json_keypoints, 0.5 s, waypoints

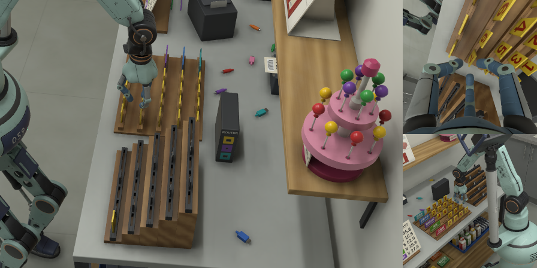R 363 161 932, 0 0 -100, 96 29 0, 30, tips 0 -23 147, 19 12 147, -20 12 147. Base. Camera 804 -989 2132, -14 67 -73, 94 32 11
{"arm": {"points": [362.7, 160.6, 1052.4, 339.3, 153.5, 932.3, 387.1, 168.1, 932.5], "thumb": [0.0, -23.2, 146.8], "index": [19.5, 11.6, 146.8], "middle": [-20.0, 11.5, 146.6]}, "base": [0.0, 0.0, 0.000]}

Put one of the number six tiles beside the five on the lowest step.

{"arm": {"points": [359.5, 213.9, 1031.7, 335.7, 207.7, 911.5, 384.1, 222.4, 911.8], "index": [19.4, 11.9, 146.9], "middle": [-20.1, 11.5, 146.6]}}
